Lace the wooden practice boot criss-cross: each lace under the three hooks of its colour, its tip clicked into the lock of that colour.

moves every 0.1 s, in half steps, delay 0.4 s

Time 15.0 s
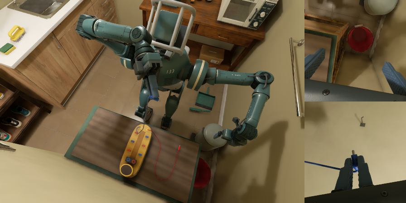C564 R506603302525528407540410483011e431608390 L612713290500600500594500465110e647653357

R595584485506474504500
R592592482506476504500
R587592482506476504500
R583594481507478506500
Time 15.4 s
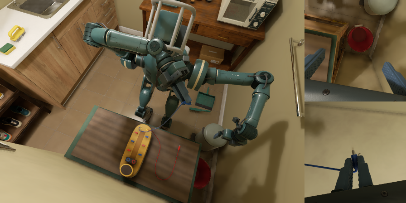C564 R534611301549528417543410495011e441610379 L612713290500600500594500465110e647653357

R565594473507484506500e548538452
R541598463506492504500e540538459
R511600451506502504500
R485602439507510506500
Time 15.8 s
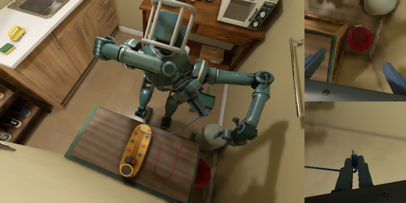C564 R554630297562533429547412499011e451616366 L612713290500600500594500465110e647653357

R468602437507514506500
R455600442506516504500
R435594454506518504500
R419586467506520504500e461532487
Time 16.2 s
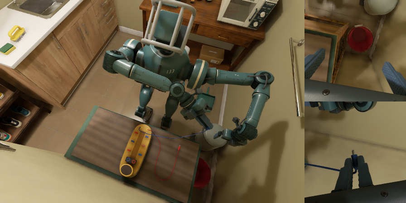C564 R563651289565539435550414498011e460625356 L612713290500600500594500465110e647653357

R405580476506522504500
R398576485506522504500
R394568497507522506500
R392560513508522505500
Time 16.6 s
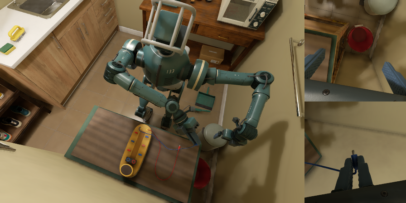C564 R554673276556544430553416488011e458635350 L612713290500600500594500465110e647653357

R393544534508524503500e431504526
R391532552510526503500e431490537
R389524562510526505500e429486544
R387520562510526505500e431486550
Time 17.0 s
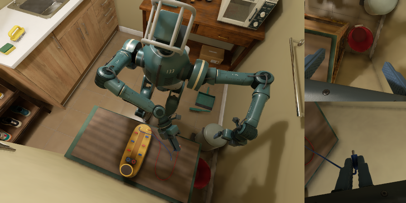C564 R532689273542549424552418476011e445642349 L612713290500600500594500465110e647653357

R383516557510530505500e434490553
R379512554511534502500e437488558
R377508553511534502500e441486565
R377506553510536503500e443490569
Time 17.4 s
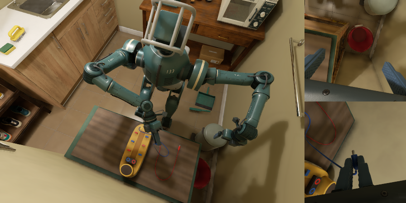C564 R508697284527555421548421462011e429642356 L612713290500600500594500465110e647653357

R376506551511536502500e444496573
R374504550511536500500e447500580
R373500548509534501500e447506586
R374496546509530501500e450512594
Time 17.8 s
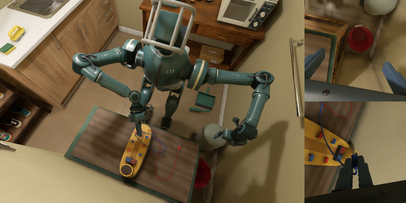C564 R482700296507561421538425446011e415640369 L612713290500600500594500465110e647653357

R371492543506528500500e455520601
R372492540506528500500e459532599
R374490539506528500500e462552596
R372490540506528498500e472556594
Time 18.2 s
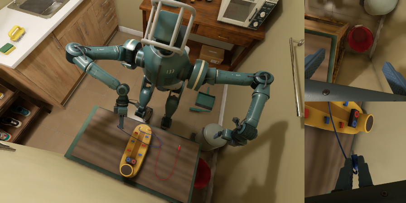C564 R455701307488566426522429433011e403641386 L612713290500600500594500465110e647653357

R373490542506526498500e483548590
R373488542506526500500
R380490539504526500500
R389492536504524499500
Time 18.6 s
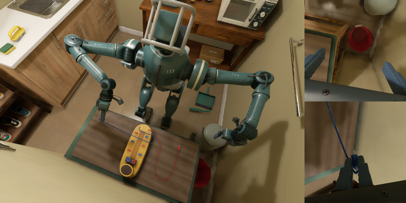C564 R428700317474570433507433426011e394648408 L612713290500600500594500465110e647653357

R416494528504518499500
R445494519503512501500
R475496507501506502500
hold
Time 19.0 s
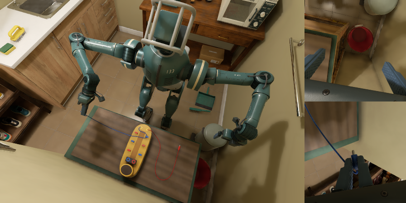C564 R401698326464573442491436424011e391659426 L612713290500600500594500465110e647653357

R500500500
hold
hold
hold
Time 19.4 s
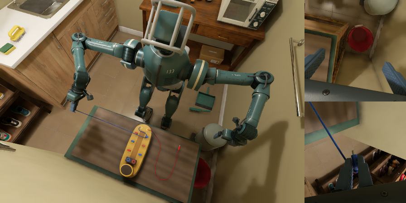C564 R388697330459574447484437424011e391663431 L612713290500600500594500465110e647653357

hold
hold
hold
hold
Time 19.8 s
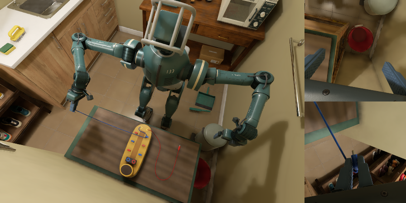C564 R388697330459574447484437424011e391663431 L612713290500600500594500465110e647653357

hold
hold
hold
hold
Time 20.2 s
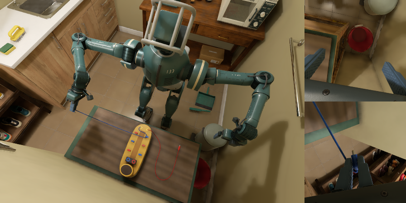C564 R388697330459574447484437424011e391663431 L612713290500600500594500465110e647653357

hold
hold
hold
hold
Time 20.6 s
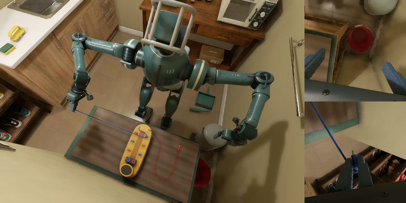C564 R388697330459574447484437424011e391663431 L612713290500600500594500465110e647653357

hold
hold
hold
hold
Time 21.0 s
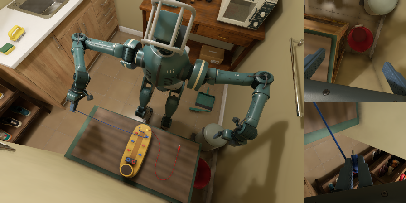C564 R388697330459574447484437424011e391663431 L612713290500600500594500465110e647653357

hold
hold
hold
hold
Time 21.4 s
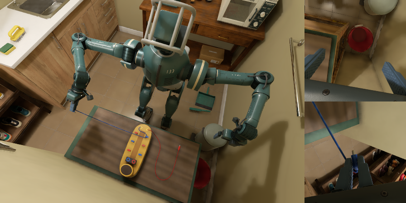C564 R388697330459574447484437424011e391663431 L612713290500600500594500465110e647653357

hold
hold
hold
R501506480498498501500
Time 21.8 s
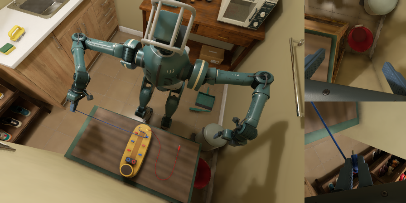C564 R388697330459574447484437424011e391663431 L612713290500600500594500465110e647653357

R503510458497496503500
R515518432495492504500
R533522413493486505500
R560522411491480504500
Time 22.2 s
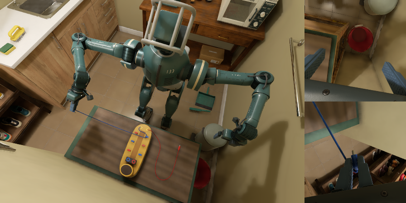C564 R388697330459574447484437424011e391663431 L612713290500600500594500465110e647653357

R586518416491478504500
R603514422491476504500
R612512429491474504500e517484416
R617510443491474504500e520486424
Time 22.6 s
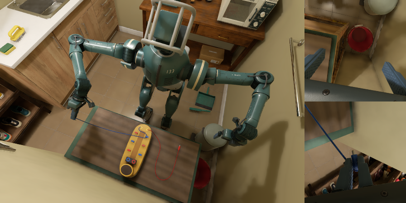C564 R392700317460571442490434425011e391657419 L612713290500600500594500465110e647653357

R624508455492474501500e525488426
R628506466494472500500e529492429
R630504472494472500500e531494430
R631504474494472500500e537496428
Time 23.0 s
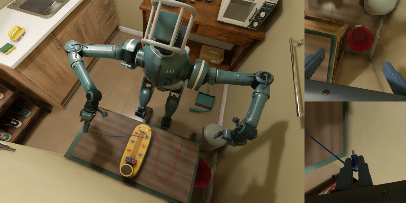C564 R412704300468566432505429429011e393653401 L612713290500600500594500465110e647653357

R634506475494472500500e542500426
R632502471492472501500e547504427
R631502467491472499500e550506430
R628502466491470499500e555510432
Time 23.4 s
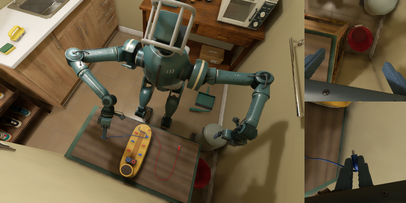C564 R439705291482561423520426436011e399651385 L612713290500600500594500465110e647653357

R628504464491470499500e559514435
R630504464490470497500e564518437
R629504462490472497500e566518443
R626500459491474499500
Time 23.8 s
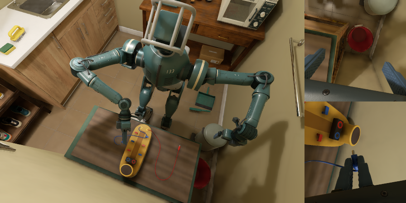C564 R468706284498557418533423446011e410651369 L612713290500600500594500465110e647653356

R622500456493476498500
R621500452493478498500
R620500450495480498500e591522459
R619500448494482496500e599514467
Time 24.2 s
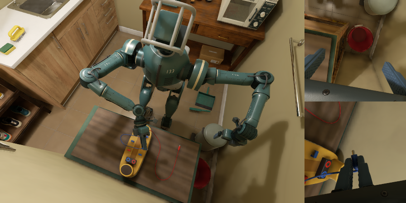C564 R496707276517551416543419459011e424655355 L612713290500600500594500465110e647653356

R617500449494482496500e604520471
R604502448493484498500e599526479
R584504445495488498500e592524489
R532512443
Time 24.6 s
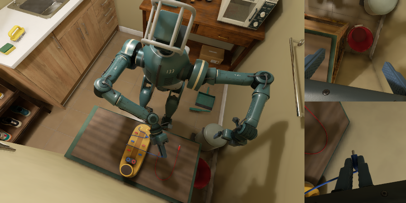C564 R523707266531548418548417470011e443660344 L612713290500600500594500465110e647653356

R476516443498502501500
R420518453501510502500
R387518472503516501500
R372516495505518502500
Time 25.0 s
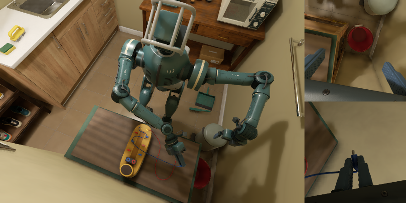C564 R546707254542544420549415479011e465664340 L612713290500600500594500465110e647653357

R373512514508518503500e408482516
R376506534508522503500e408476522
R380504550508524503500e403476533
R383500559508524503500e411476536
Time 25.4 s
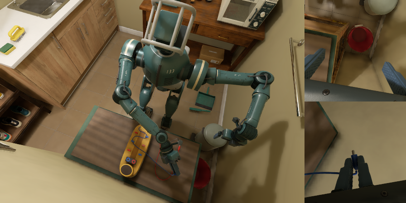C564 R533711245537544418548416476011e461667340 L612713290500600500594500465110e647653357

R383500564510524503500e414474543
R383500564508522503500e415474552
R382500562506518504500e421478556
R379500559507516506500e422478564
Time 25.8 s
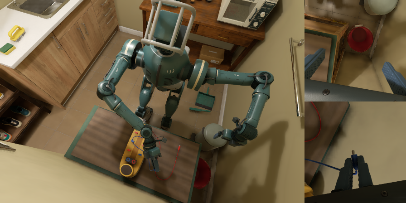C564 R506713252523549416545418465011e440663345 L612713290500600500594500465110e647653357

R378500555505514507500e428482568
R379502553505510509500e429484576
R377502553504506509500e433486583
R380502550503498514500e438490590
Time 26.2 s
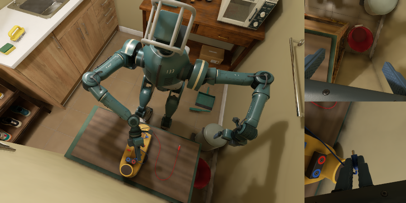C564 R481713266509553416540421454011e422658356 L612713290500600500594500465110e647653357

R381506547503490518500e439508598
R380508544502484521500e443526603
R382508538500480523500e451536602
R400510525498476529500e471524575
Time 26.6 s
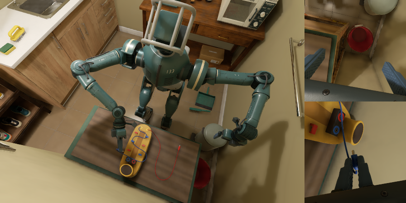C564 R455713278500556417541425449011e406655372 L612713290500600500594500465110e647653357

R427514504498472535500e487512539
R469516473497468544500e501510491
R502522450496464551500e512512453
R535520435492462552500
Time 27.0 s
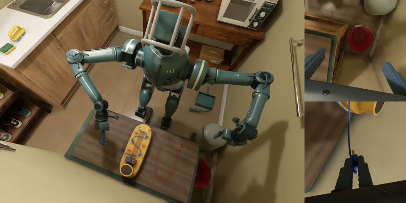C564 R430714288501557418557432453011e394659394 L612713290500600500594500465110e647653357

R560514432489460549500e526516428
R587508437489458543500e531516428
R603504446488458537500e531522435
R606504458490462530500e533516440
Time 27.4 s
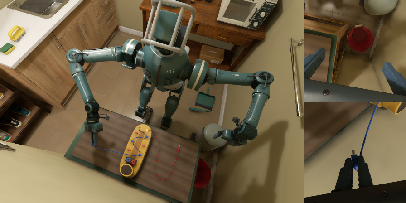C564 R421718284503556417584454471011e394662394 L612713290500600500594500465110e647653357

R598510471491466523500e530522450
R587514486495472515500e524526463
R578516498497476508500
R572518505498480505500
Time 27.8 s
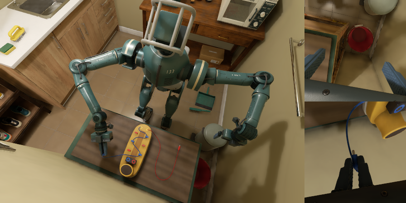C564 R438720270511551415599484503011e400665378 L612713290500600500594500465110e647653357

R566516505500482504500e514526482 Le502500499
R549514505499488503500e510522488
R531510503498492501500e507512491 Le497492499
R516506502e503502497
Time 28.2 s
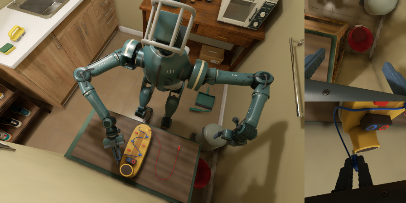C564 R457723266523550416597497525011e406670369 L612713290500600500594500465110e647654357

R504500500500498500500e500498500
hold
R497500499
R496502500
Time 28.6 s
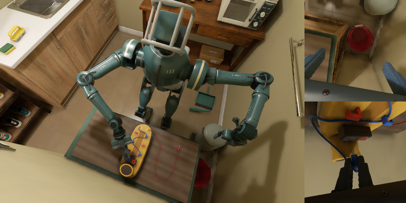C564 R468726267530550419594500535011e408674366 L612713290500600500594500465110e647654356

R493510498501500502500e499512503
R490520497e499520503
R490520497e498526505
R496518500
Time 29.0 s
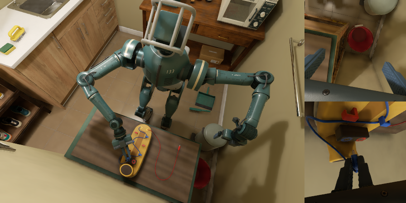C564 R469726267531550419593500536011e409674366 L612713290500600500594500465110e646653357

R500514500
R502514499
R500512500
R500512500
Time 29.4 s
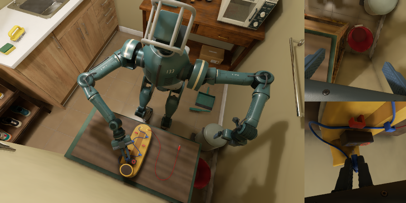C564 R467730266531550419593500536011e408678367 L612713290500600500594500465110e646653357

R501514502e500520504
R501516502e501526504
R499516503503500501500
R499514503
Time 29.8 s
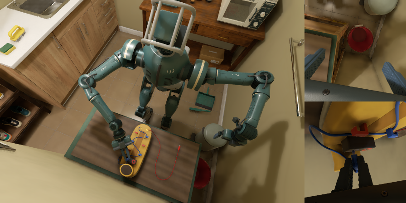C564 R467732266531550419593501536011e408681367 L612713290500600500594500465110e646653357

hold
hold
R499520503
R501526502507502502500
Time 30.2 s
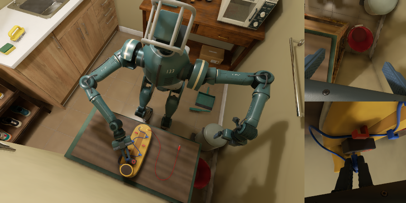C564 R468733266531549418593501536011e408684368 L612713290500600500594500465110e646653357

R499532503
R499536503508500503500
R499534503
R500528504507500502500
R499518503
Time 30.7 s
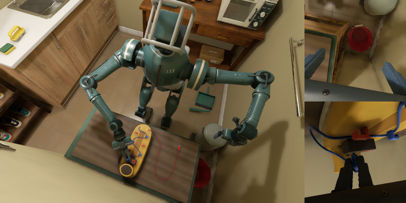C564 R468733266531549418593501536011e408685368 L612713290500600500594500465110e646653357

R501508502504500500500
R500502500
R500496500502500499500
R500494500500500500500
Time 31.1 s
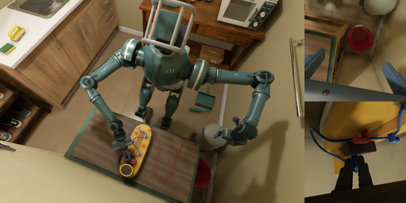C564 R468734266530549418593501536011e409685368 L612713291500600499594500465110e646653357

hold
hold
R500494500500500500517
hold
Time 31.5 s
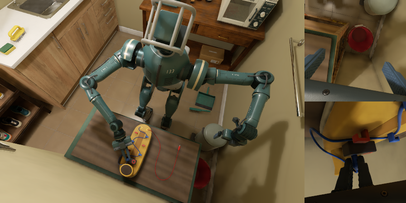C564 R468734266531550419593501536011e409684367 L612713290500600500594500465110e647653357

hold
R499504503500500500500
R499502503
R497496510
R494488517
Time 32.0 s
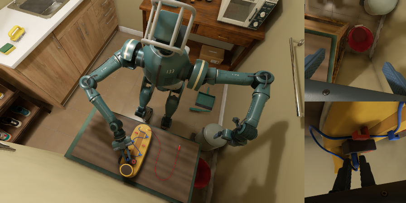C564 R468733266530550419593501536021e409683367 L612713290500600500594500465110e646653357

R487480533
R479474546
R464470557501504502500
R450470564503506501500
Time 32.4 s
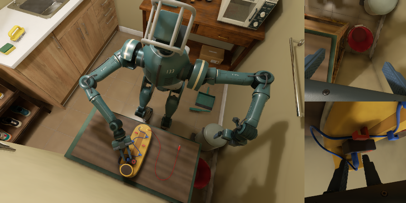C564 R467733267530550419593501536028e408683368 L612713290500600500594500465110e646653357

R433474571504510500500
R420478576507514502500
R412480578509514501500
R408480578509514501500
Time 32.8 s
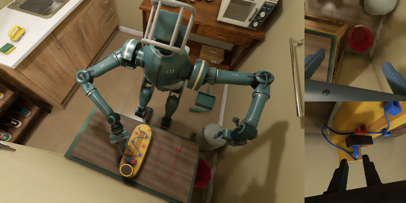C564 R462728276529550419594501534028e401680376 L612713290500600500594500465110e646653357

R410480577507514502500
R410480577507516502500
R408480580509516501500
R407480581509516501500
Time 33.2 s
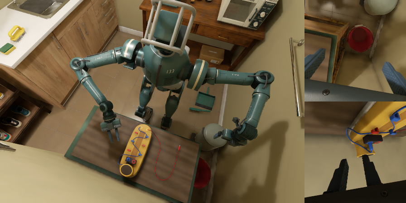C564 R446722292522554419597500526028e392674396 L612713290500600500594500465110e646653357

R407486581507520502500
R407492581507524502500
R407498581507528502500
R405504583506532500500e537526591
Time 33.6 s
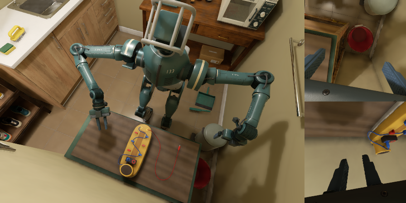C564 R427718310512559420599500515028e389670420 L612713290500600500594500465110e646653357

R406508585506532500500e540528588
R408508584506532500500e542526576
R409508582504532500500e542520565
R419506574504530500500e538518554
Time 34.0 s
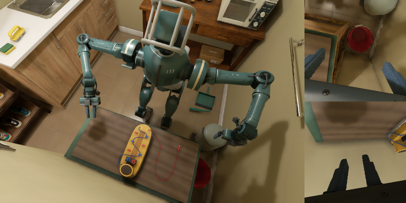C564 R407716328498563422600500498028e394673443 L612713290500600500594500465110e646653357

R438504558504524500500e528514534
R459502537502516499500
R479502519
hold
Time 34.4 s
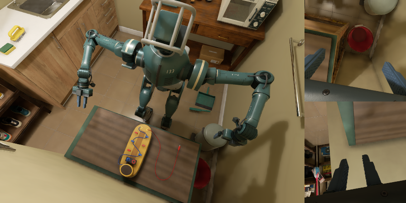C564 R388717346481565427597500474028e403679460 L612713290500600500594500465110e646653357

hold
hold
hold
L497506499503498503500e500512494
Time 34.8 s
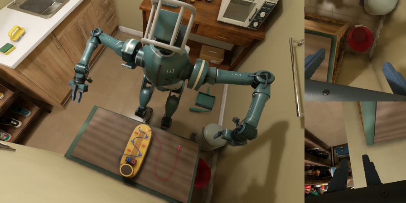C564 R378718355472567431593499462028e407681466 L612713290500600500594500465110e646652356

L493516498505496507500e503526490
L489528498508494510500e502534484
L481538496511492513500e504544481
L473548495515490516500e500554472
L461552493518490519500e495558464
